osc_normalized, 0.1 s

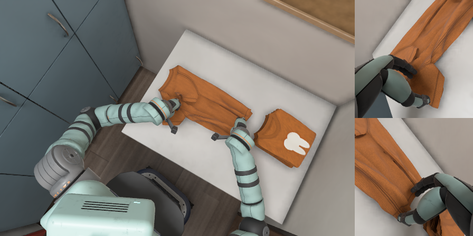R 537 -68 55, -10 -2 -99, 96 24 -10, 50, tips 13 8 105, 17 70 106, 3 71 105. L 431 157 60, -20 -3 -98, -97 -10 20, 50, tips 13 -8 104, 18 -71 105, 3 -71 105. Base. Camera 235 -37 1146, 18 15 -97, 65 -76 0

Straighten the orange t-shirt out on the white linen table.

[-0.002, 0.000, 0.001, 0.000, 0.000, 0.000, -0.24, 0.000, 0.000, 0.000, 0.000, 0.000, 0.000, 0.000, 0.000, 0.000, -0.007, 0.000, -0.006, -0.002, -0.020, 0.014, 0.22, 0.000, -0.031, 0.000, 0.000, 0.038, 0.000, 0.000, 0.031, 0.000, 0.000, 0.000, 0.000]
